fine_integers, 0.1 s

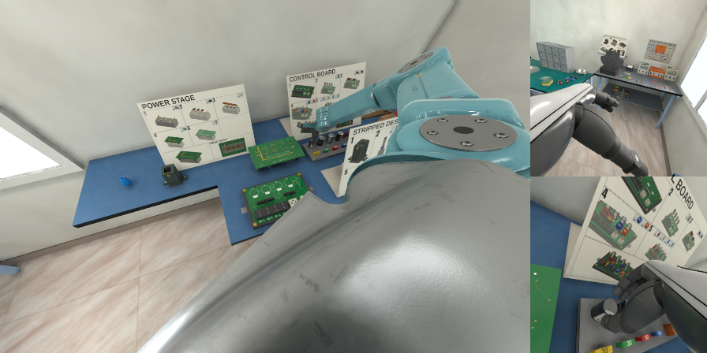R 378 -643 854, 0 0 -100, 48 -88 0, 38, tips 15 21 125, 21 73 125, 4 73 125. L 421 297 1185, 76 11 -64, 15 -99 0, 96, tips 15 12 123, 21 -106 124, 4 -106 125. Base. Head -44 56. Camera 90 -49 1448, 40 -38 -83, -69 -72 0
37799,-64258,85356,30435,7707,11,3761,1517,2052,12478,2083,7283,12529,422,7343,12532,42057,29685,118464,-27865,-2039,-12979,9600,1516,1196,12310,2121,-10564,12425,408,-10617,12530,0,0,0,-7620,9794

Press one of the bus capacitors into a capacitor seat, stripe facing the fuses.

37780,-64245,84263,30427,7705,20,3797,1531,2052,12483,2080,7289,12527,425,7349,12529,42055,29683,118465,-27865,-2038,-12980,9600,1513,1192,12311,2123,-10561,12426,408,-10614,12531,-2,6,1,-7615,9792
